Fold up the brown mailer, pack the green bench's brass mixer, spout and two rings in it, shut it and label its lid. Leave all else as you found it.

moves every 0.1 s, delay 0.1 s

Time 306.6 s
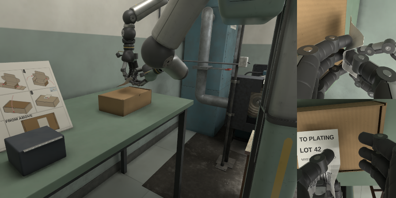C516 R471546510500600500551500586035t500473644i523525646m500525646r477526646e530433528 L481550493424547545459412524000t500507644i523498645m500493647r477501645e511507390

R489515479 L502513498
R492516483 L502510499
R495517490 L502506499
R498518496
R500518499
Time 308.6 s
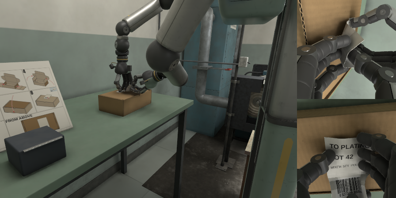C516 R466560502500600500550500586031t500475644i523523646m500524646r477525645e523443519 L482556492424547545459412524014t500514645i523491645m500482647r477492646e513509389

Rt500500501
Li500496501
Lm500500499r500498500
Lm500501499
Rt500499501m500501500 Lm500502499
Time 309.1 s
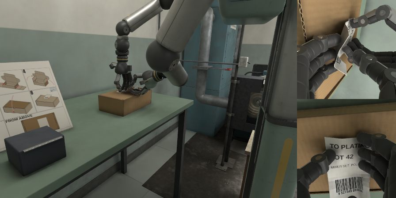C516 R466560502500600500550500586031t500475644i523523646m500524646r477525646e524443519 L482556492424547545459412524022t500518645i523483647m500478646r477484646e513509389

Ri500502501 Lm500502500
Lm500503500
hold
Lm500503500
L502499499
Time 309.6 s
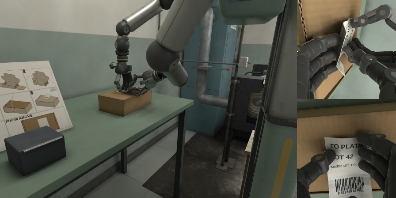C516 R466560502500600500550500586032t500475644i523523646m500524646r477525646e524443519 L482556492424547545459412524020t500518645i523483647m500480646r477483646e513509389

Rt500498501
L503499498m500502500
L504499497
R503505500 L504500497
L504500496m500501500
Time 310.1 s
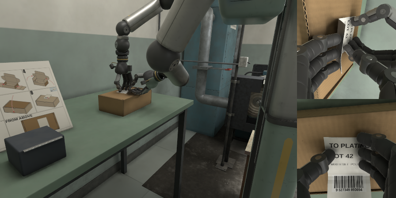C516 R466560502500600500550500586032t500474645i523523646m500524646r477525646e524443519 L483556492424547545459412524018t500518645i523483647m500482647r477483646e514509389

L506499495
L508499494
L509500495
L505500497
L502499498
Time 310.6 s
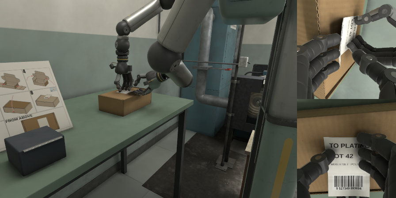C516 R466560502499600500550500586032t500474645i523523646m500524646r477525646e524443519 L487556490424547545459412524018t500518645i523483647m500483646r477483646e514510389

hold
hold
hold
hold
L499500500
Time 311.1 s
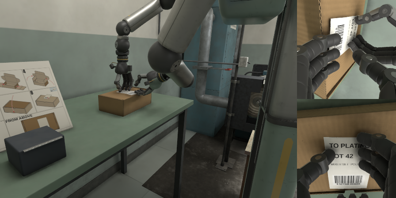C516 R466560502499600500550500586032t500474645i523523646m500524646r477525646e524443519 L487556489424547545459412524018t500518645i523483647m500483646r477483646e514510389

hold
hold
hold
Le492494505
Le481486511
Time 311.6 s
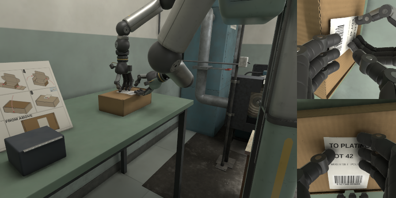C516 R466560502499600500550500586032t500474645i523523646m500524646r477525646e524443519 L487556489424547545459412524018t500518645i523483647m500483646r477483646e513509389

Le475480515
Le468472519
L501500499e459464524
Le449452530
Le464461521
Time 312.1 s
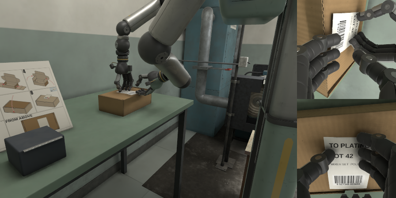C516 R466560502499600500551500586032t500474645i523523646m500524646r477525646e524443519 L487556490424547545460411524018t500518645i523483647m500483646r477483646e501497397

Le481478509
Le485483505
L501499499e487485504
L500500499e489486502
Le490488501
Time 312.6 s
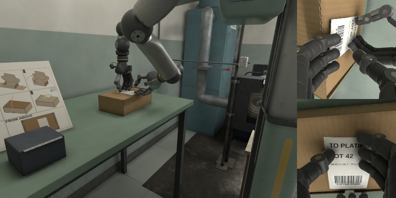C516 R466560502499600500551500586032t500474645i523523646m500524646r477525646e524443519 L487556490424547545460411524018t500518645i523483647m500483646r477483646e492486401

Le491489501
Le493490501
Le494491501
L501500499e495493501
Le496494502
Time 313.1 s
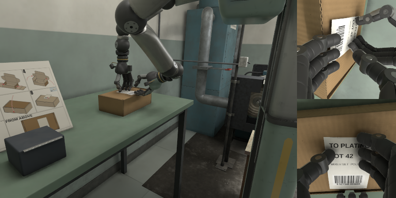C516 R466560502499600500551500586032t500474645i523523646m500524646r477525646e524443519 L487556490424546545460411523018t500518645i523483647m500483646r477483646e488480403

Le497494503
Le499494504
L502499498
L508499494
L515496488
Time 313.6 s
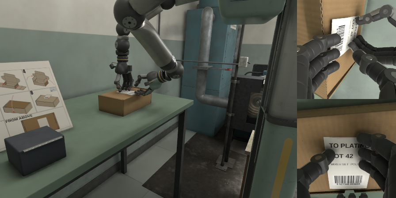C516 R466560502499600500551500586032t500474645i523523646m500524646r477525646e524443519 L489556489424547545460412523018t500518645i523483647m500483646r477483646e488478404

L523488481499499499500
L520483474498499497500
L501484469496500495500
R503505499 L481486465495500492500
R504503498 L471489463494500490500
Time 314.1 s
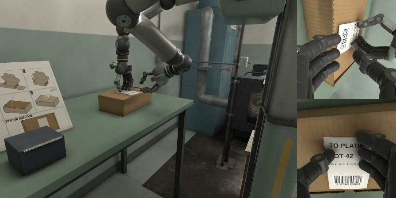C516 R466560502499600500551500586032t500474645i523523646m500524646r477525646e524443519 L492549474428555542452417528018t500518645i523483647m500483646r477483646e480477390

R507502496 L469490463494500490500
R512502494 L469489464494500490500
R515502492 L472489467494500490500
R514502493 L477491472495500492500
R511502495 L481492478497500495500
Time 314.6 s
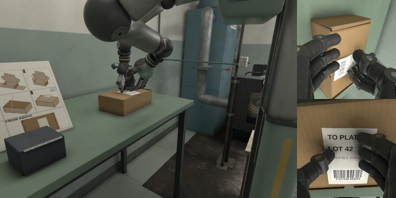C516 R470560499500600500551500586033t500474645i523524646m500525646r477525646e525442522 L478544455441573535437431537018t500518645i523483647m500483646r477483646e486492350

R509502496 L481492482497500495500
R510502495 L486495487
R513502493 L494499493499499499500
R515502492
R515502492
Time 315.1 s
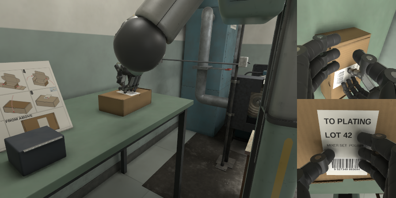C516 R475560497500600501551500586033t500474645i523524646m500525646r477525646e527442524 L472543449445577532434436539018t500518645i523483647m500483646r477483646e499502342

R513502493
R510503494
R507503496
hold
R504503499
